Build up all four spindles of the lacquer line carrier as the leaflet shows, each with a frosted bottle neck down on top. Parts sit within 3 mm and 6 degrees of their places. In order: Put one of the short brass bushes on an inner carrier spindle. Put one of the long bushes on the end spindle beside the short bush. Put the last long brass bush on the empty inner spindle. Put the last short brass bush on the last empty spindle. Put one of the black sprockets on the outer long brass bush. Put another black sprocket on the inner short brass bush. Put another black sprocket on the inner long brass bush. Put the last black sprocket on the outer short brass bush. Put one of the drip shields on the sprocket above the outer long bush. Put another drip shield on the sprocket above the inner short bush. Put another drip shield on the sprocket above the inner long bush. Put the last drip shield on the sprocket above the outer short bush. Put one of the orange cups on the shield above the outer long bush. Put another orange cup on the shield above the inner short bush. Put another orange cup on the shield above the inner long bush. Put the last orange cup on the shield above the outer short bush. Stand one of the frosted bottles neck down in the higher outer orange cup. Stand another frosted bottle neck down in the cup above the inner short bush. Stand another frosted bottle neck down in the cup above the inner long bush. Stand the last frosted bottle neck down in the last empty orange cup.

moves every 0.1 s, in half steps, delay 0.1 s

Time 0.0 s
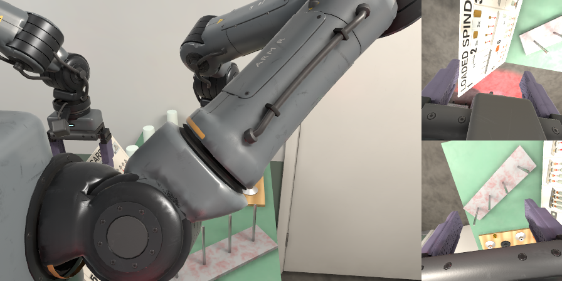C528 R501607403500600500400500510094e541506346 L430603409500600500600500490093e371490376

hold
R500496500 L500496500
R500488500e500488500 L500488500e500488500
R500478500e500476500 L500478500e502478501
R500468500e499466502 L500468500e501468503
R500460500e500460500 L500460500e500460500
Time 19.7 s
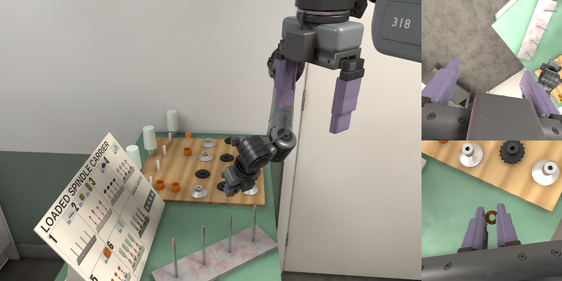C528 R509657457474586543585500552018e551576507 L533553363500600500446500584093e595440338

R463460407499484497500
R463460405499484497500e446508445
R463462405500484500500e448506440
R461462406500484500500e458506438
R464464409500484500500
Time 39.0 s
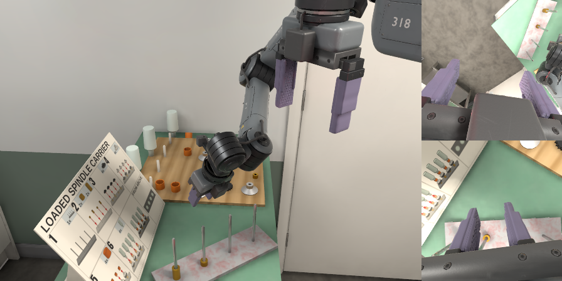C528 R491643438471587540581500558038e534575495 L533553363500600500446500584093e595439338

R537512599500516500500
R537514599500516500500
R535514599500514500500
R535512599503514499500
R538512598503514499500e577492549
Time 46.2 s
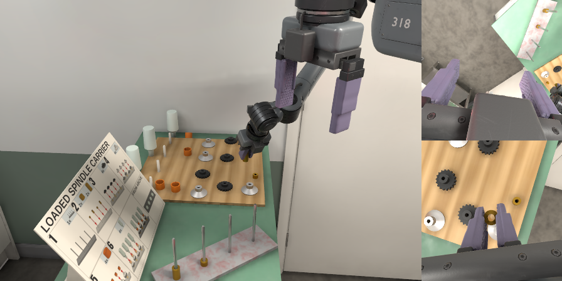C528 R524651497481587546593500538018e583560529 L533553363500600500446500584093e595440338

R474484395500484500500
R474484396500484500500
R473482394498482499500
R474482390498482499500
R472482391500482500500
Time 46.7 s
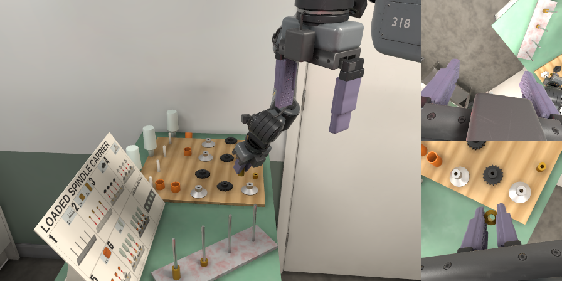C528 R518646469474587543585500552018e555565522 L534553363500600500446500584093e595440338

R472482391500482500500
R473482392498484499500
R474482395498484499500
R475482397500482500500
R480484408500484500500
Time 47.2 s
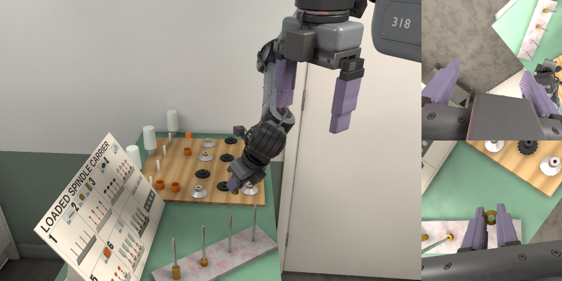C528 R511641440468587538576500565018e544576504 L534553363500600500446500584093e595440338

R481490424498488499500
R488504444498492499500
R492514464500494500500
R497512483
hold
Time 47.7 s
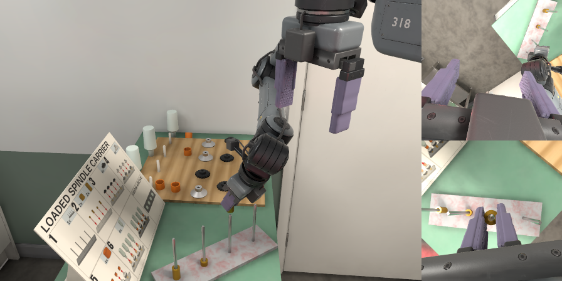C528 R508642423464587535569499572018e541580492 L534553363500600500446500584093e595440338

hold
hold
hold
R500504500
R501510503
R501512503
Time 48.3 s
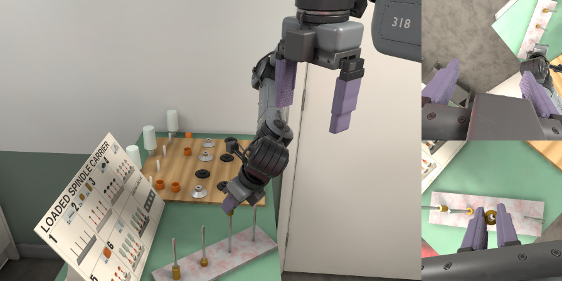C528 R508643423464587535569499572018e541580492 L534553363500600500446500584093e595440338

R501510503
R500510500
R500510500
R500510500
R500508500
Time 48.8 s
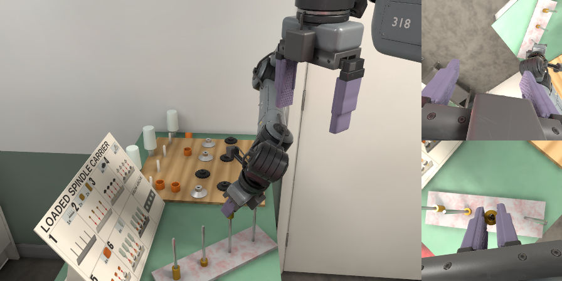C528 R508646424464587535569499572018e542581492 L534553363500600500446500584093e595440338

R500504500
hold
hold
R500522500
R500544500
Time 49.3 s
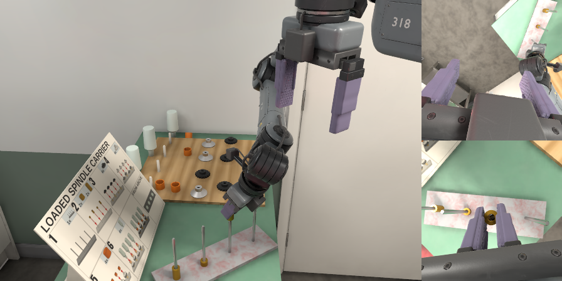C528 R508650424465587535569499572018e542581492 L534553363500600500446500584093e595440338

R500556500
R500560500
R500564500
R500564500
R500562500
